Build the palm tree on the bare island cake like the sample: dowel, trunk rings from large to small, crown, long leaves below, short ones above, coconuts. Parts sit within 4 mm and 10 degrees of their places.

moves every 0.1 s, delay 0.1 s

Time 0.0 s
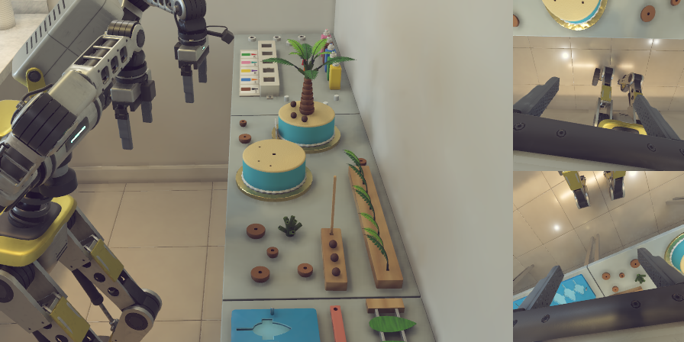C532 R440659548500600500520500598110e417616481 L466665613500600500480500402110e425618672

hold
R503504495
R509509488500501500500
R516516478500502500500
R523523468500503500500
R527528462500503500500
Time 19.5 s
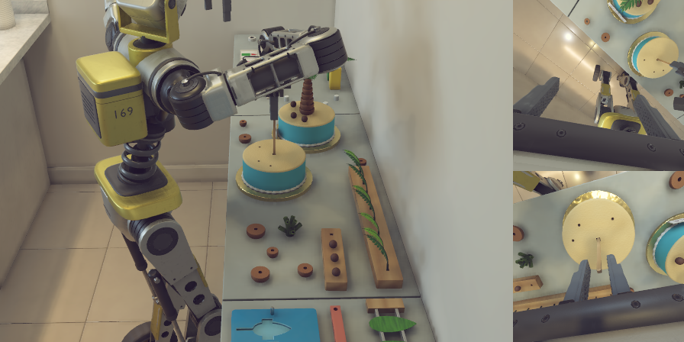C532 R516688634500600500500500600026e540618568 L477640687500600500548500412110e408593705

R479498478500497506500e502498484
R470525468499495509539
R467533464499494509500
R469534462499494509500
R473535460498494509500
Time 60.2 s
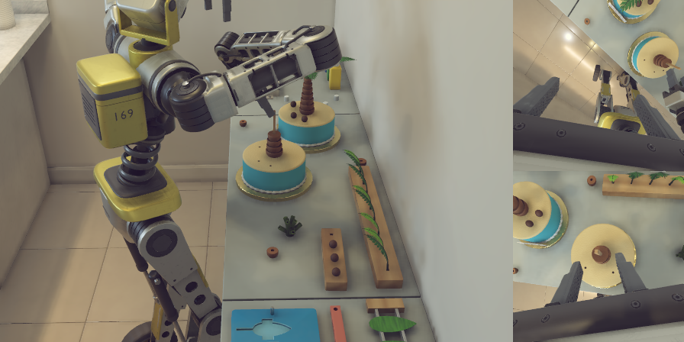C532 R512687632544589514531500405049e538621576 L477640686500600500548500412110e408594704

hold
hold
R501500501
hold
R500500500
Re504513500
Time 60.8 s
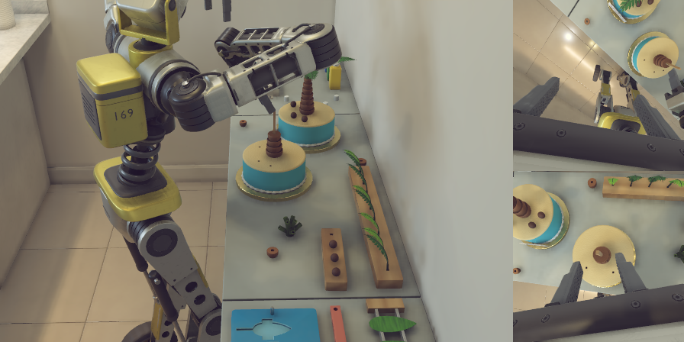C532 R512686632544589514531500405049e538621575 L477640687500600500548500412110e408594704

Re507526501
Re507532502
Re506530501
Re504531502
Re502523502
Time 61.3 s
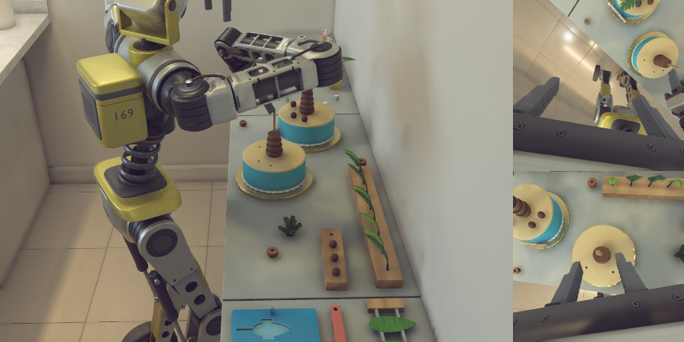C532 R512686632544589514531500405049e541633576 L477640687500600500548500412110e408594704

hold
hold
hold
R510500498500502500500e503494491
R522500495500503500500e505485480
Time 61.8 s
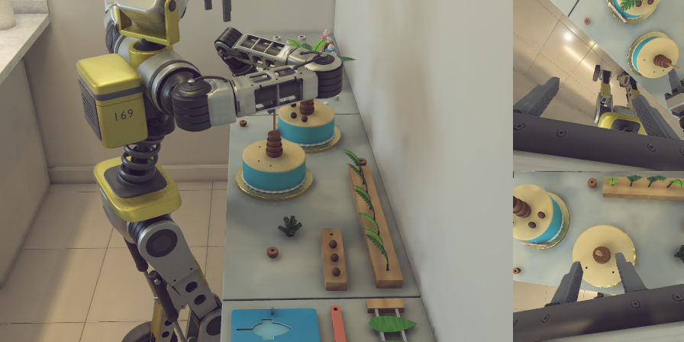C532 R512686632544589514531500405049e542638575 L477640687500600500548500412110e408594704

R537500491500505500500e506477468
R547500489500506500500e506485463
R554500491500507500500e506496463
R557500494500508500500
R558500500500508500500
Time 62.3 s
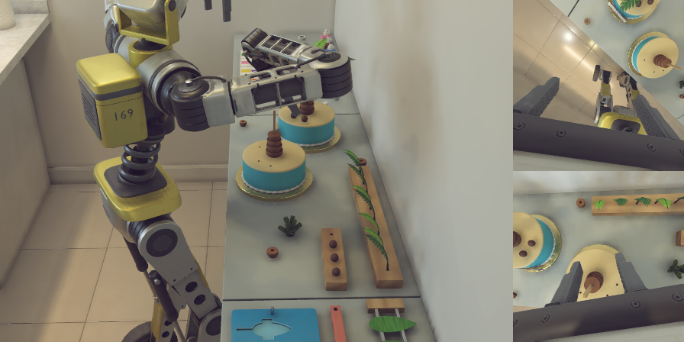C532 R532686628545589510522500402049e544632560 L477640686500600500548500412110e408594704

R557501506500508500500
R554506513500508499500
R551513518500508499500
R542526522500508499500
R532539523500508499500
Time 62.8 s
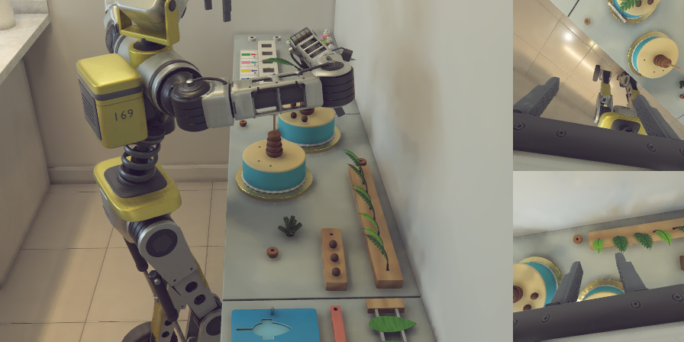C532 R565690632546589502505499400049e545638561 L477640687500600500548500412110e408594704

R523547523500508499500
R518551523501508500500
R515552523501508500500
R515552522500507499500
R514549522500507499500
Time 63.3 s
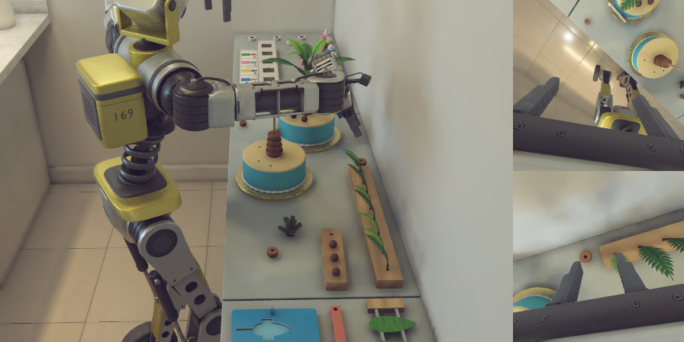C532 R578716643546589494489499401049e540653579 L477640686500600500548500412110e408594704

R513545521501506500500
R509535516501505500500
R505524511501503499500
R501512507
R500504504
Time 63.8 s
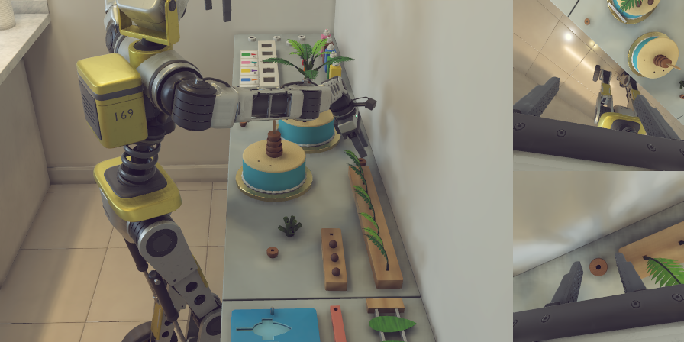C532 R584734651546588490480499402049e530664594 L477640687500600500548500412110e408594704

R499501502500500500500
hold
R499500500
hold
R500501500
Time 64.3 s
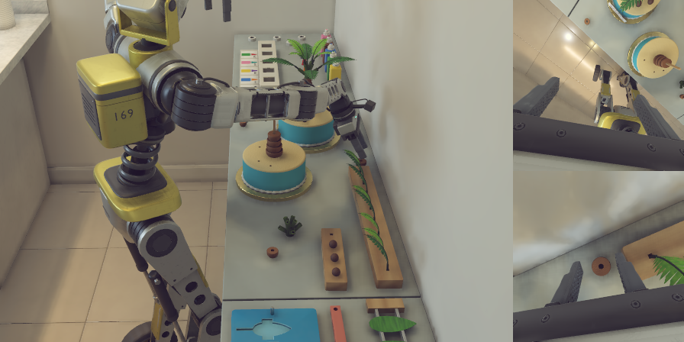C532 R584735652546588490480499402049e530664595 L477640687500600500548500412110e408594704

R500507500
R499514500500501500500
R499517500
R499517500
R499513500
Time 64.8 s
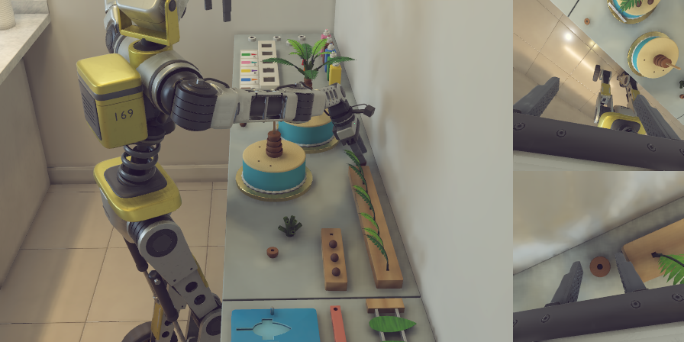C532 R583740651546588490479499402049e526668598 L477640687500600500548500412110e408594704

R499509500
hold
hold
hold
R501500500501500500482
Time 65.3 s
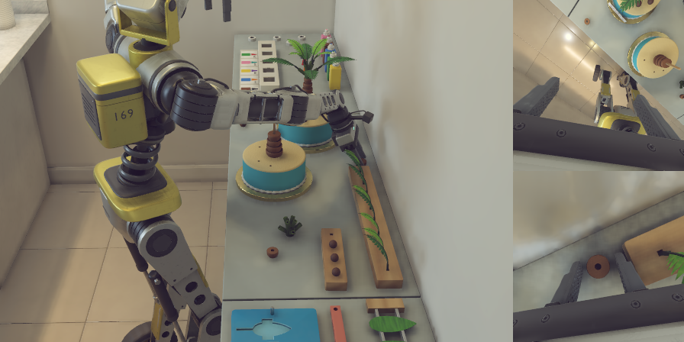C532 R583744651546588490479499402049e524669599 L477640687500600500548500412110e408594704

hold
hold
hold
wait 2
R500492500
R500484500
